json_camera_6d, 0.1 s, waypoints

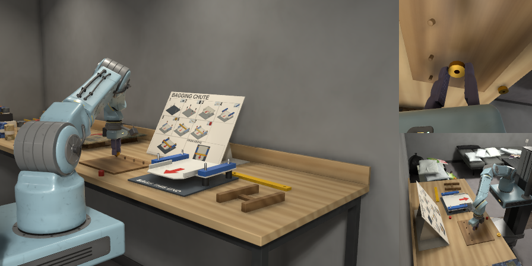R -328 72 1608, -1 99 16, -24 15 -96, 26. Base. Camera 379, 1 -99 -16
{"arm": {"position": [-0.328, 0.072, 1.608], "rotation": [0.970, 0.046, -0.239, -0.244, 0.151, -0.958], "gripper": 0.026}, "base": [0.000, 0.000, 0.000]}

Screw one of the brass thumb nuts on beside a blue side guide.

{"arm": {"position": [-0.243, 0.033, 1.574], "rotation": [0.969, 0.049, -0.244, -0.249, 0.156, -0.956], "gripper": 0.000}, "base": [0.000, 0.000, 0.000]}
